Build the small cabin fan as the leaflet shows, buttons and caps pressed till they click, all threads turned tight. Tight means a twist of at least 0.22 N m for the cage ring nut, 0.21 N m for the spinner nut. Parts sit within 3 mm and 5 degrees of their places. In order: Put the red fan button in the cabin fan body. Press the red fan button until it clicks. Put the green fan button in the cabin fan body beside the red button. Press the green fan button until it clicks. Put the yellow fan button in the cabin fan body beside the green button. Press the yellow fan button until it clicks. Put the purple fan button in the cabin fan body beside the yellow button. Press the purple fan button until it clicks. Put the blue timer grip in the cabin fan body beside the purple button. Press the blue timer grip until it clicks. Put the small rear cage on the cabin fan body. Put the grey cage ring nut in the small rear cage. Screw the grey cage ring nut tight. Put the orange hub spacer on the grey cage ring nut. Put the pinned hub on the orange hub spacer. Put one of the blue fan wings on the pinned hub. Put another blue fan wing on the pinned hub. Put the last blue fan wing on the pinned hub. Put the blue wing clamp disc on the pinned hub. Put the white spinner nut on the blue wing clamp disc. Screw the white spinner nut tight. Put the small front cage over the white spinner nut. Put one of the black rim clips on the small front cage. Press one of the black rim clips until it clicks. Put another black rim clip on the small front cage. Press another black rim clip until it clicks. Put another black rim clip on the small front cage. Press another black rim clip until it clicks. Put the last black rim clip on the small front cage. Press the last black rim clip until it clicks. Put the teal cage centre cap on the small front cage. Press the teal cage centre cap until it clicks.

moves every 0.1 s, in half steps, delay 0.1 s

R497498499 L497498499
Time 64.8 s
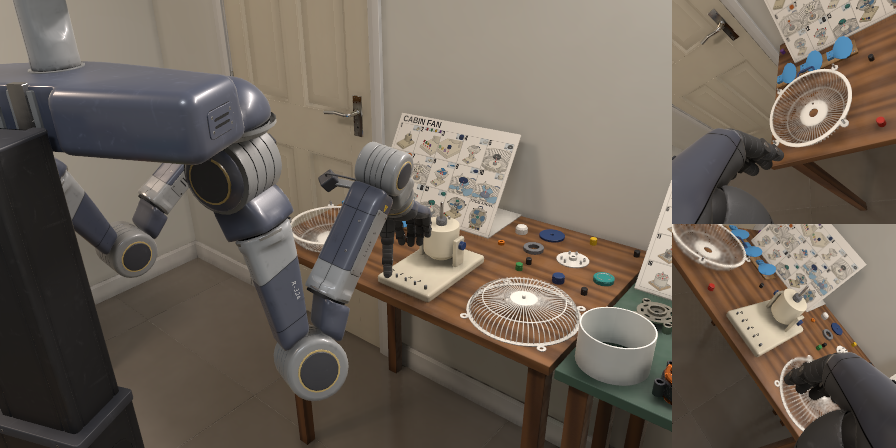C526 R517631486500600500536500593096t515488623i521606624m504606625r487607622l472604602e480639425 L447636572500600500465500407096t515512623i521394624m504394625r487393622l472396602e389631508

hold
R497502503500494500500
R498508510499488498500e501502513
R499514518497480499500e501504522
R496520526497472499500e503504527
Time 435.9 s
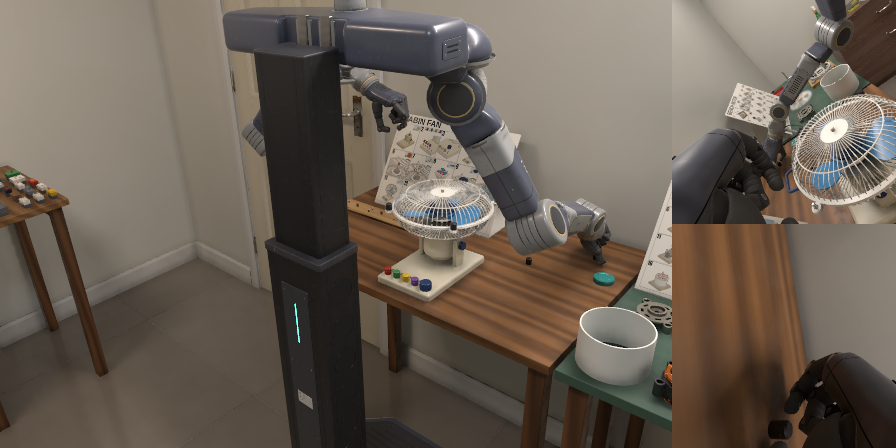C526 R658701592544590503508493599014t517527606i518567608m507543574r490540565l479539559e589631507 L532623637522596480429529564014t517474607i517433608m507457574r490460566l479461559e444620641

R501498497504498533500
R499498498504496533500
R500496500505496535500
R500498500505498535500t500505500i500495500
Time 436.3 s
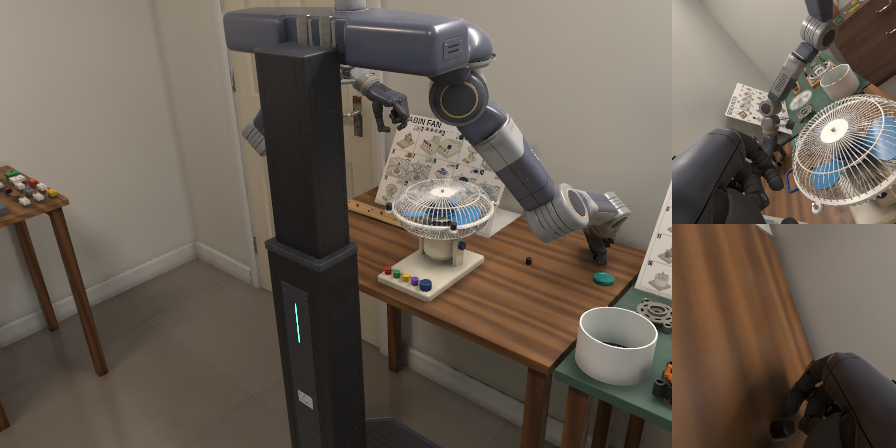C526 R657701592516599506507493599013t517527606i518567608m507543574r490540566l479539560e597626511 L532623637522596480429529564014t517474607i517433608m507457574r490460566l479461559e444620641

R500500500503498536500
R498498501503498527500i500495500
Ri501495500
Rt501501500i501495500
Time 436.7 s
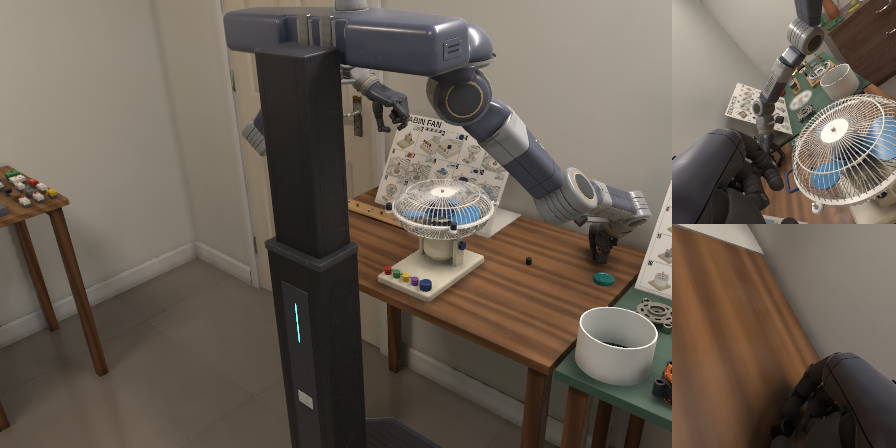C526 R656701592500600508507492599006t517531606i518561608m507543574r490540566l479539560e602622518 L532623637522596480429529564014t517474607i517433608m507457574r490460566l479461559e444620641

R498498496t501502500i501495500
Rt500500499i500499499
Rt500503498i500497498m500500498r500501498l500501499
Rt500507496i501493496m500500497r500500497l500500497
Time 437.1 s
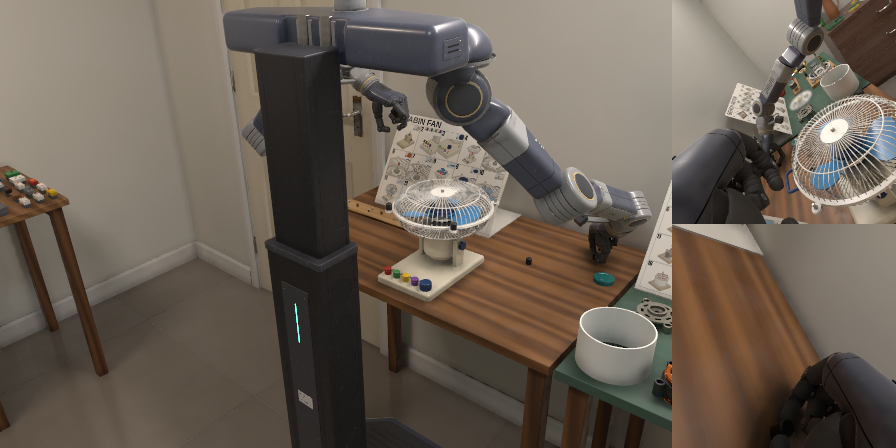C526 R656701592501600507507493599004t518532606i518558608m507544574r490540566l479539559e602622518 L532623637522596480429529564014t517474607i517433608m507457574r490460566l479461559e444620641

Rt501508496i502492496m500500497r500500497l501500497
Rt501509496i502490495m500500497r500500497l501500497
R496488500500496500500m500500497r500500497
R488470503500490500500m500500497r500500497l500500498
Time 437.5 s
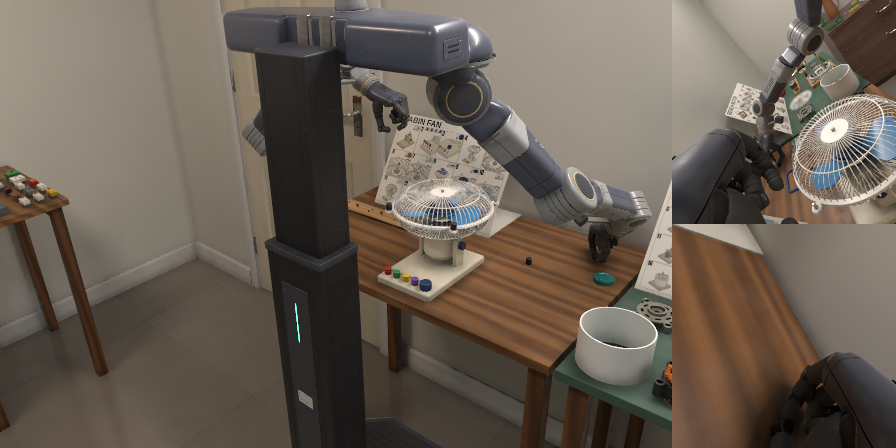C526 R656700592500600507506493600003t518533606i519558608m507544569r490540561l479539556e602622517 L532623637522596480429529564014t517474607i517433608m507457574r490460566l479461559e444620641

R477452512500480500500t500507497i501491496m500500497r500500497l500500498
R458442523500468500500t500504498i501494497m500500497l500500498e515482489
R438436534500460500500t499503499i501495498m500500497r500501497l500501498e518480492
R426432541500454500500t499504498i501495497m500500497
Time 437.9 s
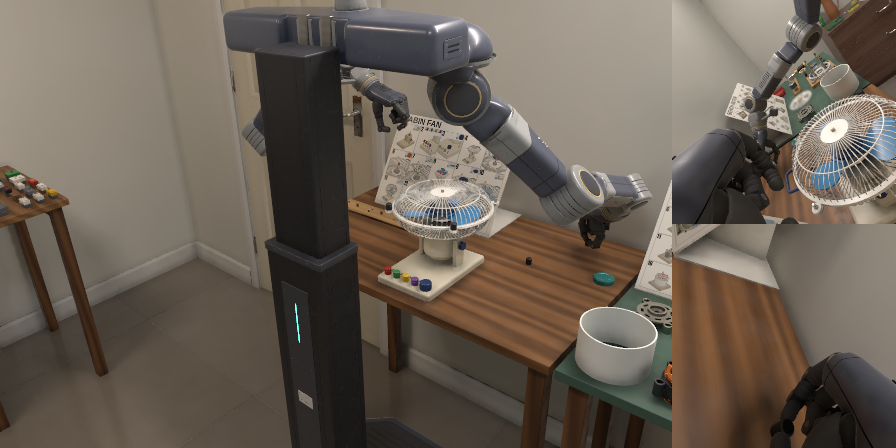C526 R648689597499600507484493598003t518533606i518558608m507544566r490540558l479540553e604619514 L532623637522596480429529564014t517474607i517433608m507457574r490460566l479461559e444620641

R416432543500452500500i501494497m500501498l500501499
R413434545501452502500t500506497i501493496r499501499l500501499
R410436544499452503500i502492496m500501499l500501499
R407438543498454501500t501507496i502491495r500501499l500501499e522476530
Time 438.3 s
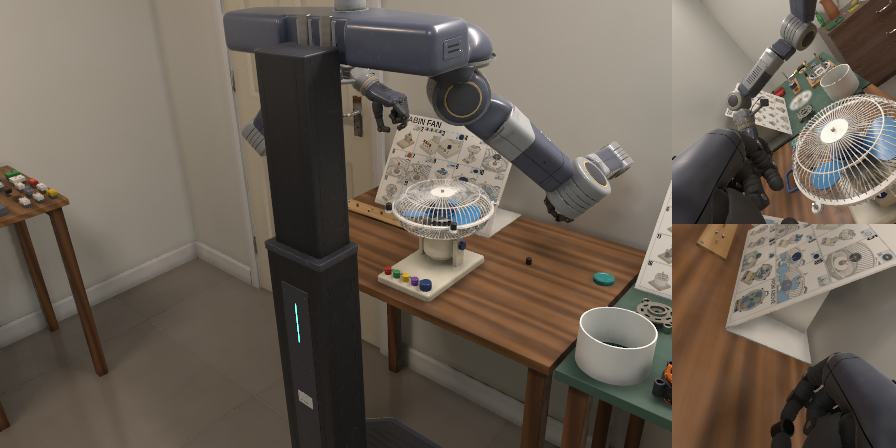C526 R629674606497600506450493586003t517533606i518558608m507545563r490541557l478541552e607616517 L532623637522596480429529564014t517474607i517433608m507457574r490460566l479461559e444620641

R407442541500456500500t501508496i502490495r500502499e521476532
R403446538501456502500i501490494e515480539
R401448537501458502500e511482545
R400450535500460500500t500507496i502491495e511480550
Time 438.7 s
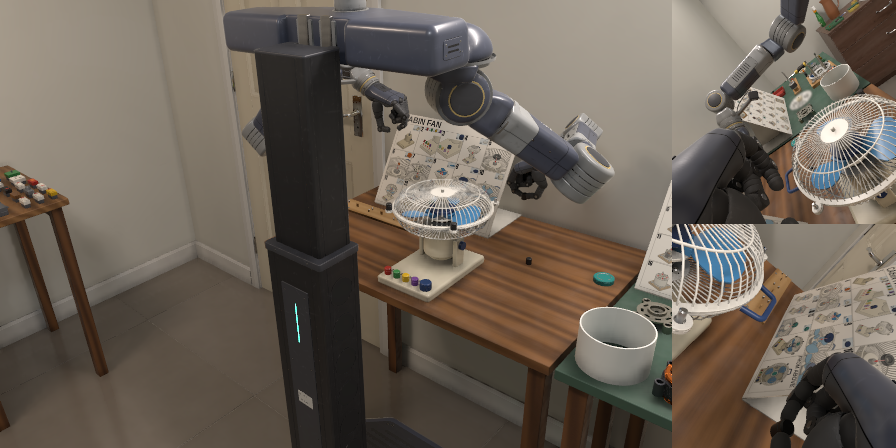C526 R608662615495600505424493565003t518533606i518558608m507545563r490543556l478542551e611611525 L532623637522596480429529564014t517474607i517433608m507457574r490460566l479461559e444620641

R399454534500460500500t499504498i501494497e507482556
R396456533501460502500t499503498i501495497e502482560
R395460529501462502500e499482562
R393462525501464502500e495482563
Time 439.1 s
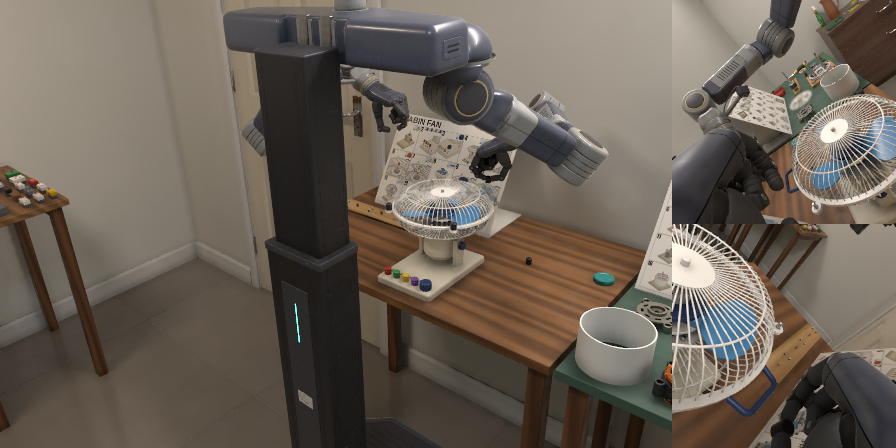C526 R585653622494600503408493539003t518533606i518558608m507545563r490543556l478542551e612607537 L532623637522596480429529564014t517474607i517433608m507457574r490460566l479461559e444620641

R398470521500468500500
R405476518500470500500
R416486513501476502500
R430494509501480502500
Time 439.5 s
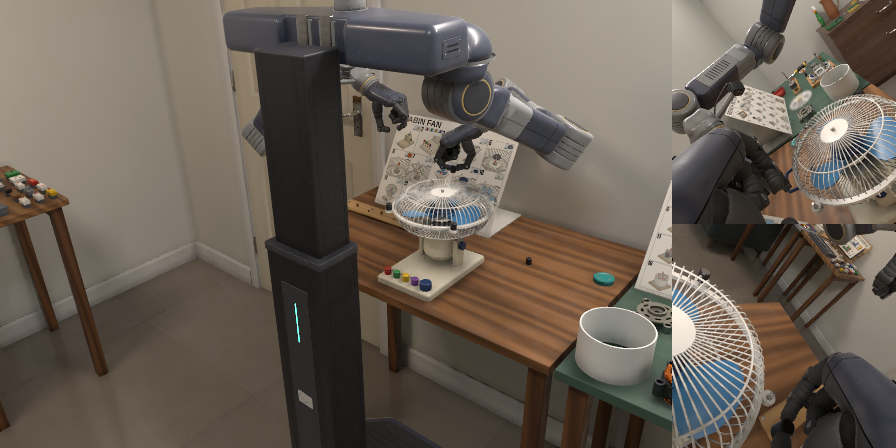C526 R564647626493600501402493517003t518533606i518558608m507545563r490543556l478542551e608605550 L531623637522596480429530564014t517474607i517433608m507457574r490460566l479461559e444620641

R447502504500484500500
R466512502500488500500
R482514499e494498511
R492506497
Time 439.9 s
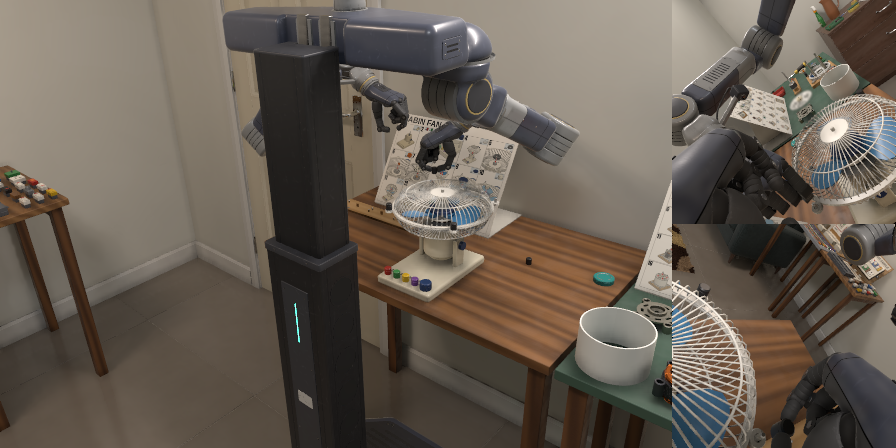C526 R555649627493600500401493508003t518533606i518558608m507545563r490543556l478542551e605605555 L531623637522596480429530564014t517474607i517433608m507457574r490460566l479461559e444620641

hold
hold
hold
hold
R501500497500498500500
